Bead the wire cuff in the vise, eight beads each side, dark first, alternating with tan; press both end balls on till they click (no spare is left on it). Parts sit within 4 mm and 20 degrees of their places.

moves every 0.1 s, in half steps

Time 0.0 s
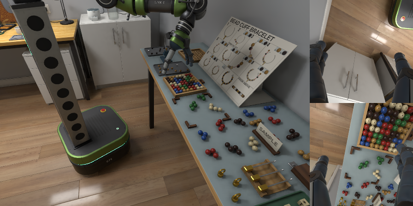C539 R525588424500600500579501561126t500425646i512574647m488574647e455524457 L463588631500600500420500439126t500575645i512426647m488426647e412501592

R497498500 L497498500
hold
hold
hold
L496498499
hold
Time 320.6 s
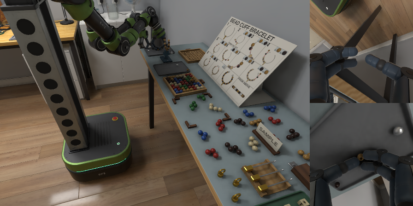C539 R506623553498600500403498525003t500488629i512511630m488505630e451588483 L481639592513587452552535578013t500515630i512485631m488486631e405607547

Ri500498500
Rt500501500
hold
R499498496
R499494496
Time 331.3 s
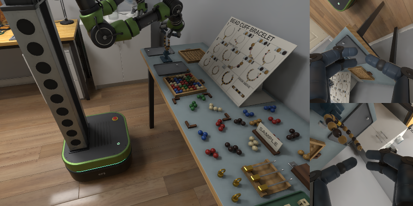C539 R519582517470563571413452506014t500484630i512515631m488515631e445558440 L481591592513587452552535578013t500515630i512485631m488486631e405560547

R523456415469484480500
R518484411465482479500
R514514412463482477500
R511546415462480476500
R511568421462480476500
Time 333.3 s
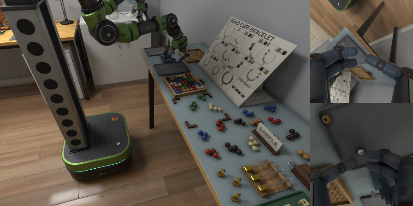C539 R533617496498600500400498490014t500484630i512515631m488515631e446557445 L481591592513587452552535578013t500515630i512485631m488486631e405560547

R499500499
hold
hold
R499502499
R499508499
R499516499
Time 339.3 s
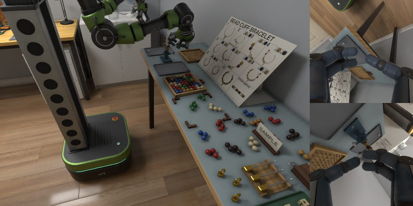C539 R528589498469568567413452509003t500489630i512511632m488508630e448558437 L481591592513587452552535578013t500515630i512485631m488486631e405560547

R463426571
R458450576
R459480575
R463502568
R472516554
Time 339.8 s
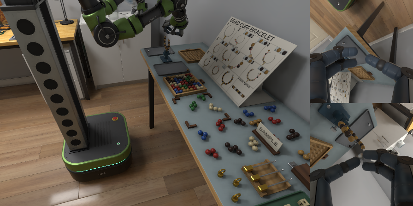C539 R521580512469568567413451509003t500489630i512511632m488508630e448557441 L481591592513587452552535578013t500515630i512485631m488486631e405560547

R479520541
R486518528
R492512517
R494508508
hold
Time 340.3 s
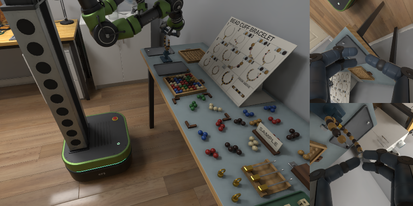C539 R518584519469567567413451508003t500489630i512511632m488508630e446558442 L481591592513587452552535578013t500515630i512485631m488486631e405560547

hold
hold
Rt500502499i500496498m500499500
R497500500t500503499
R497502503
R496506507
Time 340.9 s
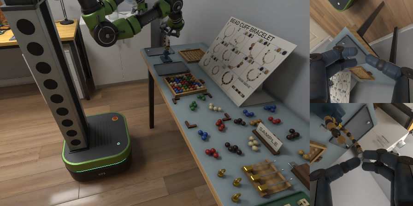C539 R518584519469567567413451508002t500490630i512511632m488507630e446558442 L481591592513587452552535578013t500515630i512485631m488486631e405560547

R496508507
R494508508
R496506507
R496506507
R497506508
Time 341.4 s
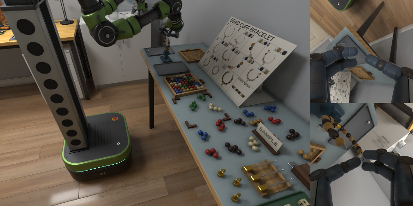C539 R517586521469567567413451508002t500490630i512511632m488507630e446558443 L481591592513587452552535578013t500515630i512485631m488486631e405560547

R497506508
R496506507
R496506507
R496506504
hold
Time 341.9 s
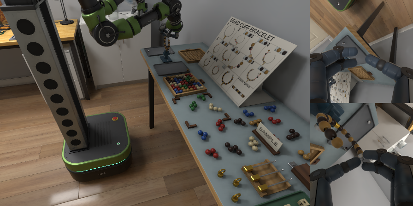C539 R517587523469567567413451508002t500490630i512511632m488507630e446557443 L481591592513587452552535578013t500515630i512485631m488486631e405560547

hold
hold
hold
Rt500503498i500494496m500499499
R497500500501500501500t500506496i500491495m500496498
R497500500503500503500t500510493i500488493m500493496
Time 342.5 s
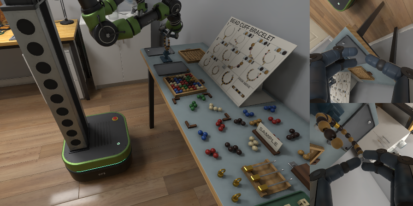C539 R517588523469567567413451508000t500491629i512511632m488506629e446557443 L481591592513587452552535578013t500515630i512485631m488486631e405560547

R499502501504498504500t500511493i500487492m500493496
R497502503507496504500
R497504503507496504500t500509495i500486491
R496504504507496507500
R494506506507496507500
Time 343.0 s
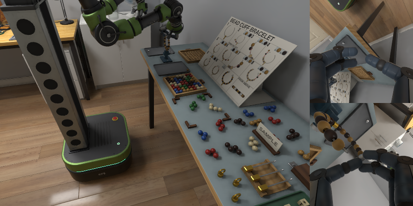C539 R517588523465563569415448505000t500493627i512511632m488502627e447557443 L481591592513587452552535578013t500515630i512485631m488486631e405560547

R494506508506496506500
R494506508504496504500
R493506510
R493508510t500507497i500485491
R493506510501500501500
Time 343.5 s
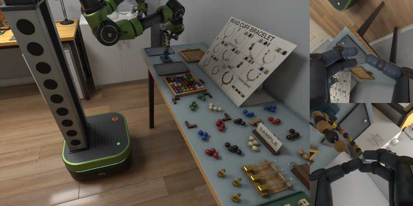C539 R517589524462560570416445501000t500494626i512511631m488501626e449557444 L481591591513587452552535578013t500515630i512485631m488486631e405560547

hold
hold
hold
R493506507506502500500
R494506508511504500500
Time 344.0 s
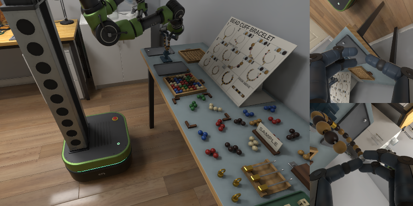C539 R517589524462559571416445501000t500494626i512511631m488501626e448557444 L481591591513587452552535578013t500515630i512485631m488486631e405560547

R493506510511500506500
R493506510508492511500t500506499m500498499
R493506510501486513500
R493506510492484511500
R492506511484486504500
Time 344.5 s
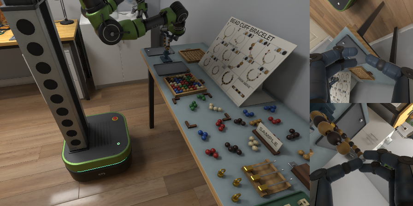C539 R517589524454555570420440495000t500494627i512512631m488502627e451556444 L481591591513587452552535578013t500515630i512485631m488486631e405560547

R492506511480488500500
R490506510479492496500
R490506510479498493500
R490508510480502489500
R490508510484506487500
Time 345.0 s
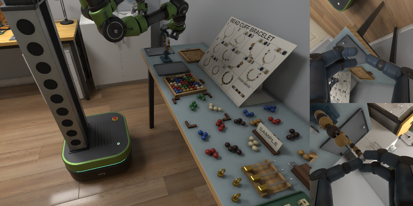C539 R517589524455566560418443500000t500494627i512512631m488502627e454554447 L481591591513587452552535578013t500515630i512485631m488486631e405560547

R492508508490506490500
Rt500505499i500484490
hold
R492508508499500499500
hold
hold
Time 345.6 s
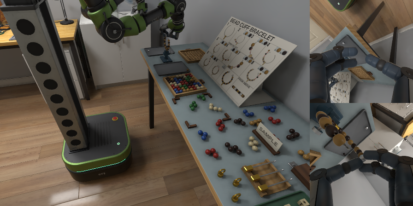C539 R517589524459570559416446504000t500494627i512512630m488502627e452555448 L481591591513587452552535578013t500515630i512485631m488486631e405560547

R492504506
R494500503
R496498499
R496494496
R497492494
R497492492
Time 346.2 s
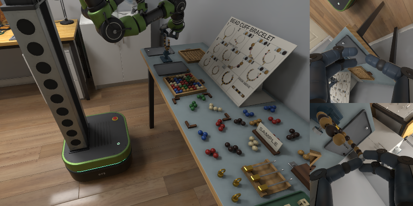C539 R517589524458570559416446504000t500493628i512511632m488502627e452555447 L481591592513587452552535578013t500515630i512485631m488486631e405560547

Ri500484488
hold
Ri500484487
hold
hold
R497498497
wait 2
Rt500506498i500483486
Rt500504499i500489492m500499499 L499500496t500501500i500499499m500499500
Rt500501500i500498499m500499500 L500500492501498501500
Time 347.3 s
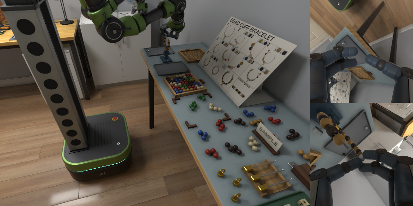C539 R517588523458569559416446504000t500492629i512511632m488501627e452555447 L481591592513587452552535578013t500516630i512485631m488486631e405560547

R499496493t500499500i500501500m500501500 L501504484503494503500
R499490487t500497500i500503500m500503500 L504510473506490503500
R501482479t500496500i500504500m500504500 L506518460508484506500
R507470467499500499500t500494500i500506500m500509501 L507526445511478508500
R517462455494500494500t500494500i500503499m500510502 L511532432513472513500
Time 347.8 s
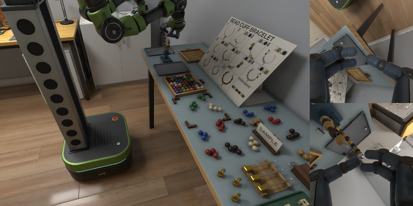C539 R517586521458570558416446504005t500488629i512515632m488506627e452555446 L482594586514589456545534583014t500516630i512485630m488485631e402561543

R527454445483500489500m500508502 L514540421516466516500
R535452436475502483500i500499499m500505502 L516544411516464518500
R538452428466502477500 L518548405517462520500
R535462419462502473500m500502501 L518548402518462521500
R525480412459500473500 L517550404518462521500
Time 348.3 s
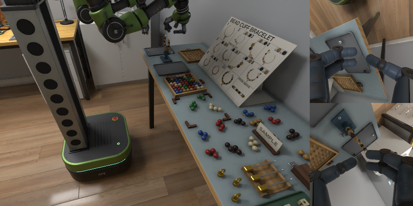C539 R524578508468583546410458513014t500484629i512516631m488514630e455554446 L486603569511595470518528594014t500516630i512485630m488485631e398561538

R516498408458500472500 L517548407517464520500
R507512405458502472500 L517544415517466517500
R504518408460502472500 L514538424514470514500
R504520414462502473500 L513534434513472513500
R504520422466500477500 L510530445510476510500
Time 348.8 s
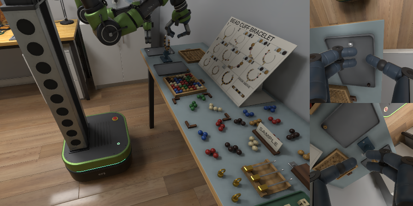C539 R527579489486597521404481523014t500484629i512515631m488515630e448557443 L489613553505598483493517598014t500516630i512485630m488485631e402561537

R503518432469500480500 L508526455508482508500
R501518442475500483500 L506520466507486504500
R501514453477502486500 L503516475504490504500
R499510465483502489500 L501512484
R499506476489500492500
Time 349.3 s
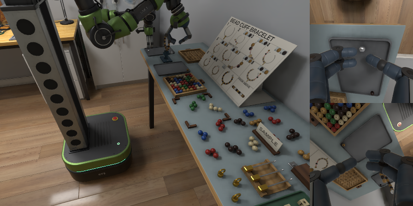C539 R528583477498600503403497525014t500484629i512515631m488515630e442559440 L490617546502599488482512598014t500516630i512485630m488485631e406561536

R499504484493500496500
hold
hold
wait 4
R499500501
R499500504 L497500503
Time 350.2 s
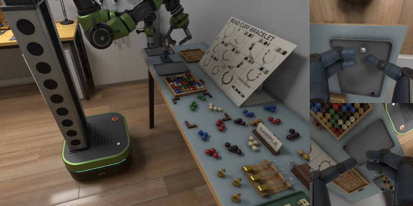C539 R529584475500600500403499525014t500484629i512515631m488515630e441559440 L491618546502599488482512598014t500516630i512485630m488485631e406560536

hold
R499498501
hold
L499498499
hold
L499500499
L499504499
L500510497
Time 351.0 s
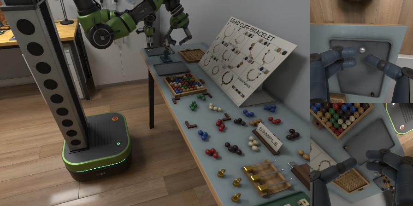C539 R529584475500600500403500525014t500484629i512515631m488515630e442559440 L491618546502599488482512598014t500516630i512485630m488485631e406560536

L500516497
L500520497
L499518499
L499516499
hold
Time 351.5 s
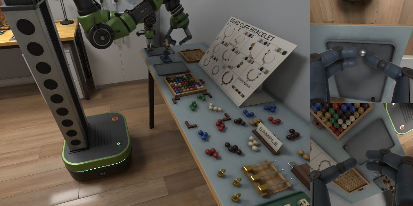C539 R529584475500600500403500525014t500484629i512515631m488515630e442559440 L491621546502599488482512598014t500516630i512485630m488485631e406560536

L499506499
hold
hold
L499500501
hold
hold
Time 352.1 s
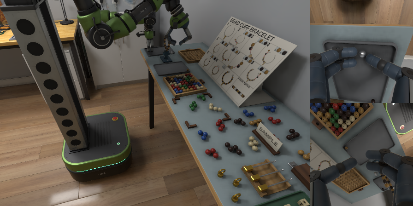C539 R529584475500600500403499525014t500484629i512515631m488515630e442559440 L491622546502599488482512598014t500516630i512485630m488485631e406560536

Lt500497500i500502500m500503500
Lt500495500i500505500m500505500
Lt500495500m500505500
Lt500495500i500505500m500505500
Lt500495500i500505500m500505500
Lt500500499i500499500m500505500
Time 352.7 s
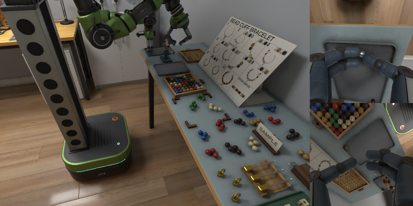C539 R529584475500600500403500525014t500484629i512515631m488515630e442559440 L491622546502599488482512598003t500510630i512489631m488491631e406560536

Lt500499499i500501499m500500499
L499500499t500499499i500502498m500499499
hold
Li500503499
hold
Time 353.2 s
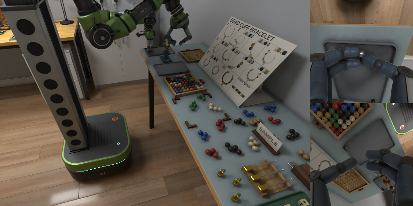C539 R529584475500600500403499525014t500484629i512515631m488515630e442559440 L491622546502599488482512598003t500510629i512488631m488492630e406560536

hold
hold
L499498499
L497496500
L497490500
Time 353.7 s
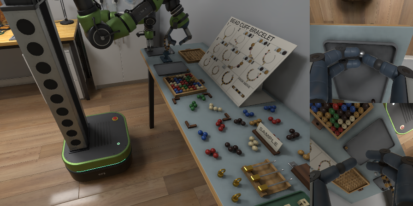C539 R529584475500600500403499525014t500484629i512515631m488515630e442559440 L491622546502599488482512598003t500510629i512488631m488492630e406560536

L497484500
L500480500
L499480499
L499484499
hold
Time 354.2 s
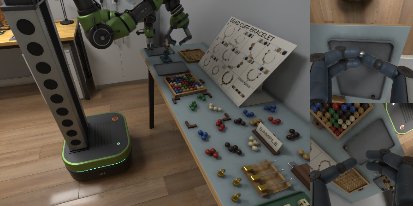C539 R529584475500600500403500525014t500484629i512515631m488515630e442559440 L491619546502599488482512598003t500510629i512488631m488492630e406560536

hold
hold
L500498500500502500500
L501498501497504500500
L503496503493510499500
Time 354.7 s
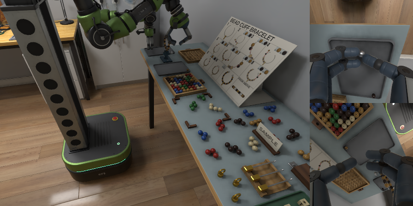C539 R529584475500600500403500525014t500484629i512515631m488515630e442559440 L491619546502599487483513598003t500510629i512488631m488492630e406560536

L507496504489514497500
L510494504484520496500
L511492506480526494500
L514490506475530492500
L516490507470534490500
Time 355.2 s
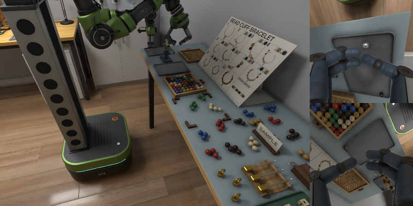C539 R529584475500600500403499525014t500484629i512515631m488515630e442559440 L493617546502597474500526597001t500509629i512490630m488492630e406560537

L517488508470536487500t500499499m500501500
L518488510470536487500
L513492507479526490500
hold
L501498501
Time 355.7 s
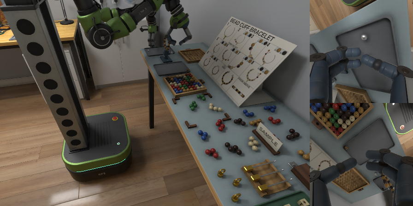C539 R529584475500600500403499525014t500484629i512515631m488515630e442559440 L496616547501591459519540589000t500509628i512491630m488493630e407560539

hold
L499498499
Lm500499500
L497498497503498500500t500502501i500498500m500497501
L497496494504496501500t500506501i500495500m500494501
L497492489511492503500t500507501i500494500m500493500
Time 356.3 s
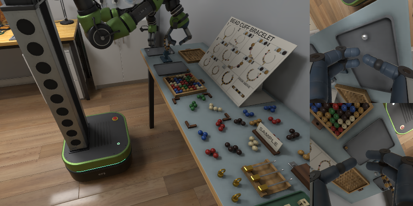C539 R529584475500600500403500525014t500484629i512515631m488515630e442559440 L496616547502592460518539590006t500512629i512488630m488489631e407560539

L497490483516488504500m500494500
L496488479521482504500t500503500
L493492473525478506500
L492496472530476504500
L490504470531476506500
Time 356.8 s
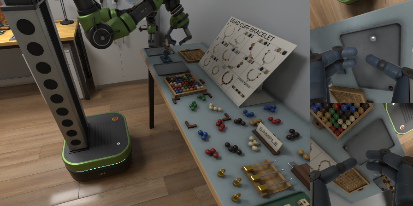C539 R529584475500600500403500525014t500484629i512515631m488515630e442559440 L496614543503597476505524597014t500516629i512485630m488485631e407560537

L489510475528478506500
L489512477523482506500
L490512482518484504500
L490510484516488504500
L493508490511492503500
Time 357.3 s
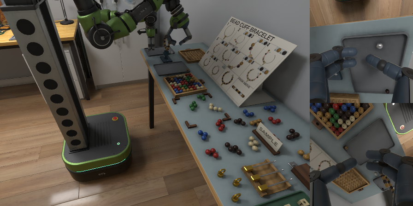C539 R529584475500600500403499525014t500484629i512515631m488515630e442559440 L494617539501600491492509599014t500516629i512485630m488485631e408560535

L494506494507494501500
hold
hold
hold
R499502501503502500500 L497498503500502500500
R499504501506502500500 L497496506500504500500
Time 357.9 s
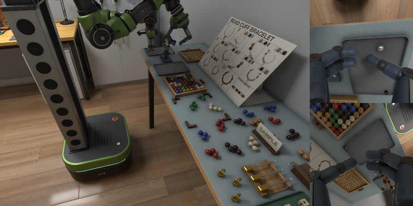C539 R529584475500600500403499526014t500484629i512515631m488515630e442559440 L493618539501600493490507599014t500516629i512485630m488485631e408560535

R499510504511506500500 L494492514501510501500
R500516508514510500500 L492490520503514500500
R500526514523514500500 L490490527504518501500
R500534517528516500500 L489492531504518499500
R500540520534520500500 L487494530503518500500
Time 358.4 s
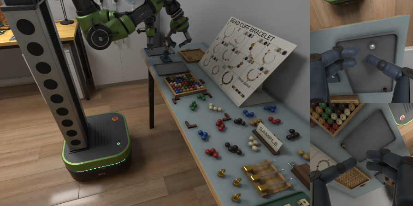C539 R529588478500599512405496532014t500484629i512515631m488515630e440559438 L492616543500600495500505600014t500516629i512485630m488485631e406560535

R500544523540522500500 L490496524503516500500
R499548524542524500500 L493498518503512500500
R500552525544526501500
R499552524544526501500 L496500507
R500552525542526500500 L497500503
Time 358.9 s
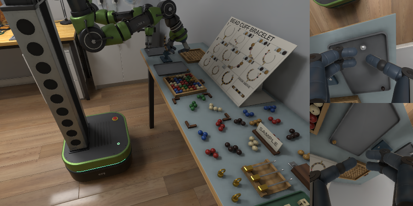C539 R529598483503592539412484544014t500484629i512515631m488515630e435560435 L491616547500600496507504600014t500516629i512485630m488485631e404561536

R500552525542524500500
R500550525542524500500
R499546524540522500500
R499542524537522500500
R500536523531520500500
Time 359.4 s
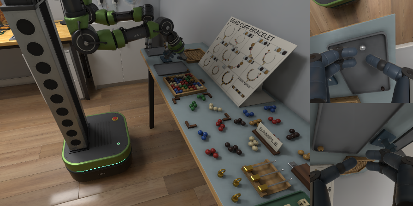C539 R530607489511577562420470551014t500484629i512515631m488515630e429561432 L491616547500600496507504600014t500516629i512485630m488485631e403561536

R499532521528516500500
R499526518523514500500
R499520516517510500500
R497514511511508500500
R497508508508504500500
